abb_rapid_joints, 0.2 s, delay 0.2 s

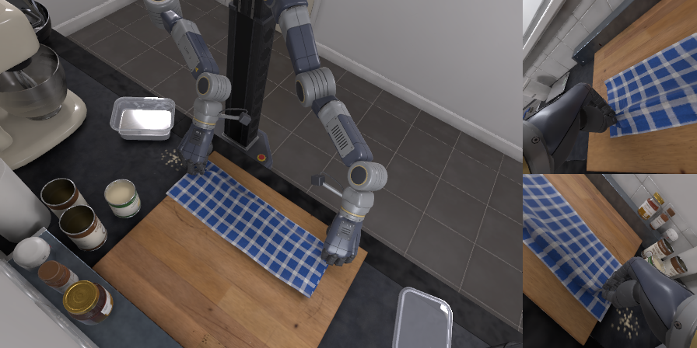R joints -43 77 -83 20 46 -59 61, 533 295 955, 0 0 -100, 97 24 0, 0, tips 16 39 125, 21 53 126, 4 53 125, -12 47 122, -27 49 109. L joints 57 68 -10 20 37 -57 -49, 532 706 955, 5 5 -100, -97 -25 -6, 0, tips 14 -40 125, 17 -53 126, 5 -43 123, -13 -47 122, -27 -49 109. Torso joints 655. Camera 918 659 1754, -50 -23 -83, -57 81 12
T_ROB_R: MoveAbsJ [-43.2,77.5,-82.7,20.0,46.4,-58.7,61.3], vmax, fine, tool0;
T_ROB_R: g_MoveTo 0.0;
T_ROB_R: Set_thumb [15.6,38.6,125.0];
T_ROB_R: Set_index [20.8,52.8,126.4];
T_ROB_R: Set_middle [4.0,53.2,125.4];
T_ROB_R: Set_ring [-12.3,47.3,121.9];
T_ROB_R: Set_little [-27.1,48.6,109.5];
T_ROB_L: MoveAbsJ [57.1,68.5,-10.0,20.1,37.1,-57.2,-48.8], vmax, fine, tool0;
T_ROB_L: g_MoveTo 0.0;
T_ROB_L: Set_thumb [14.1,-39.9,124.9];
T_ROB_L: Set_index [16.6,-52.9,126.0];
T_ROB_L: Set_middle [4.6,-43.3,123.0];
T_ROB_L: Set_ring [-12.8,-46.6,121.8];
T_ROB_L: Set_little [-27.3,-49.0,109.3];
Set_torso [655.4];

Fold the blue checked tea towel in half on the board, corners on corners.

T_ROB_R: MoveAbsJ [-43.5,77.5,-82.4,19.4,46.8,-58.6,60.4], vmax, fine, tool0;
T_ROB_R: Set_thumb [17.7,62.4,115.3];
T_ROB_R: Set_index [20.2,38.9,120.8];
T_ROB_R: Set_middle [4.5,46.4,122.1];
T_ROB_R: Set_ring [-12.3,47.7,121.9];
T_ROB_R: Set_little [-27.0,48.6,109.5];
T_ROB_L: MoveAbsJ [57.2,67.9,-10.0,20.9,37.0,-57.1,-48.7], vmax, fine, tool0;
T_ROB_L: Set_thumb [16.9,-63.7,115.1];
T_ROB_L: Set_index [19.3,-36.3,119.9];
T_ROB_L: Set_middle [4.8,-41.2,122.5];
T_ROB_L: Set_ring [-12.8,-46.5,121.8];
T_ROB_L: Set_little [-28.0,-49.3,109.2];
